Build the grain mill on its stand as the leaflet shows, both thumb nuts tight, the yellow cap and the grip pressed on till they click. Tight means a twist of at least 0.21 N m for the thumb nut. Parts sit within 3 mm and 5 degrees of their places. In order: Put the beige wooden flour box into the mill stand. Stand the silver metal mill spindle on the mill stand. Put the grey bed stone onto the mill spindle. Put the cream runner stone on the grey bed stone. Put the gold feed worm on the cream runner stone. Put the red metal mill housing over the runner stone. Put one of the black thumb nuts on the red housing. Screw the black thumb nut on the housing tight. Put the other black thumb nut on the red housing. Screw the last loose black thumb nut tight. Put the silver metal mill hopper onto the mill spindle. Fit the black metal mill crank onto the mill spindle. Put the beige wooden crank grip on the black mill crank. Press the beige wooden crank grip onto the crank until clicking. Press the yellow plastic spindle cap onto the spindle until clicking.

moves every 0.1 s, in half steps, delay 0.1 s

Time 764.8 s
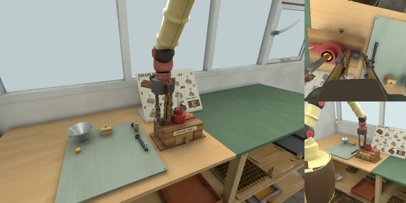C523 R513579393500600499418500443037e539437322

R499496496502500500500
hold
hold
hold
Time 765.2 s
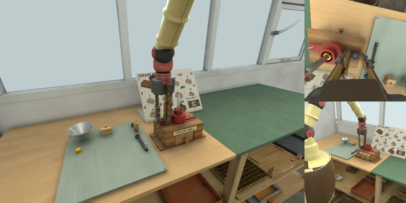C523 R513579393500600500418500443037e539437321

R500496498500452500500
R500496498500404500500
R500496498500378500500
R498496498500376502500
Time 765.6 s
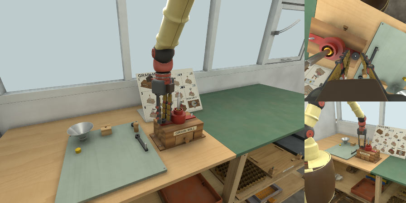C523 R513579393500600500440500420037e539437321

R498496498500374502500
R500496498500376500500
R501496496500376500500
R501496496500376500500
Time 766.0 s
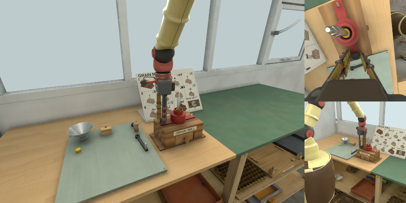C523 R513579393500600500533500405037e539437321

R501496496500376502500
R500496498498376500500
R500498498498376500500
R498498498500376500500
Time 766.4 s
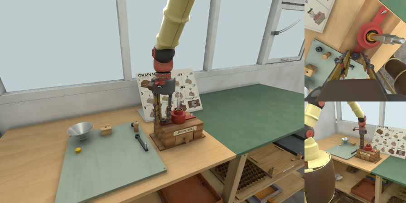C523 R513579393500600500589500454037e539437321

R501496496500376502500
R501494496500376502500
R501496496500376502500
R500498498500376500500
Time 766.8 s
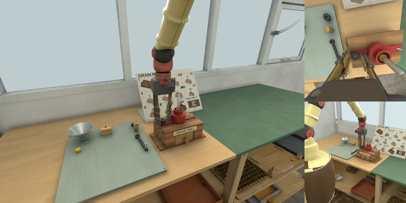C523 R513579393500600500592500538037e540437321

R500498498500376500500
R498496498500376500500
R499496496500376502500
R501496496500374502500
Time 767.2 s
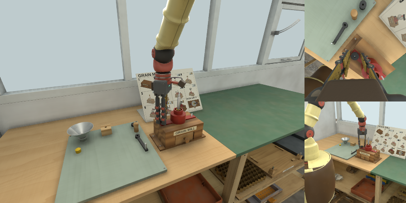C523 R513579393500600500520500598037e539437321

R501498496500376500500
R500496498500376500500
R498496498500376500500
R500496498500376502483
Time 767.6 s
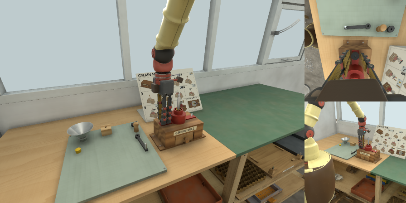C523 R513579393500600500447500585037e539438321

R501498496500376502500
R501496496500384502500
R499496496500424500500
R499496496500468500500
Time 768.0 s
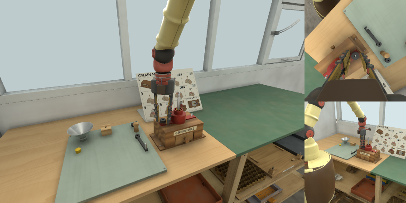C523 R513579393500600500401500515034e540438321

hold
hold
R501496496500500500492
hold
hold
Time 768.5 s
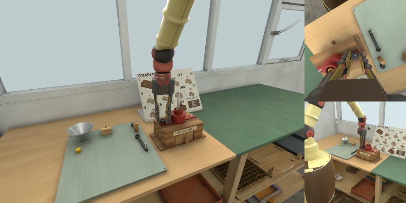C523 R513579393500600500400500501027e539437321

R501496496500546500500
R501496496500590500500
R501496496500614498500
R501496496500616498500
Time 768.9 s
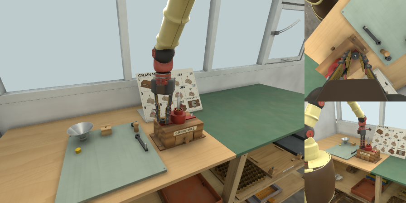C523 R513579393500600500413500548027e540437321

R499496496500616498500
R499496496500616500500
R498496498500616500500
R498496498500616500500
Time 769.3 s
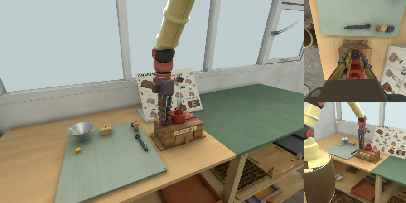C523 R513579393500600500465500594027e540437321

R498496498500614498500
R498496498500614498500
R498496500500616500500
R498496500502616500500
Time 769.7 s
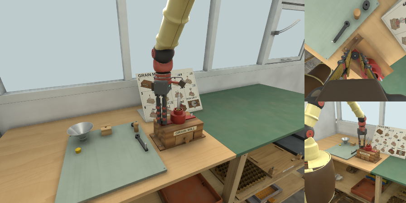C523 R513579393500600500544500590027e539438321

R498496500502616500500
R498496500502616498500
R498496500502616498500
R498496502502616498500
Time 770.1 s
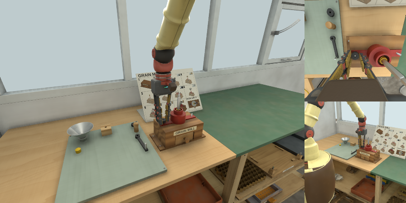C523 R513579393500600499598500521027e539438321

R500496502502616498500
R500496502502616498500
R500496502502614498500
R500496502502614498500
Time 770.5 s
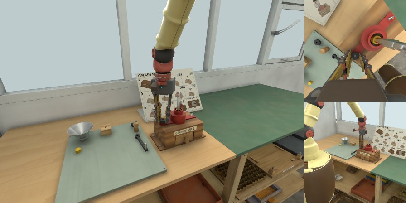C523 R513579393500600499582500443027e540438321

R502496500502616498500
R502496500502616498500
R502496500500616498500
R502496500500616498500
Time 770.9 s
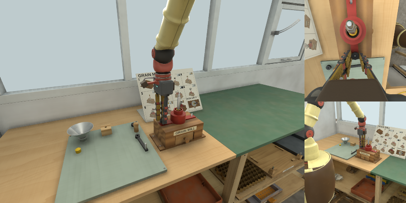C523 R513579393500600500516500401027e540438321

R502496500500616498500
R502496498500616498510
R502496498502616498500
R502496498502608498500
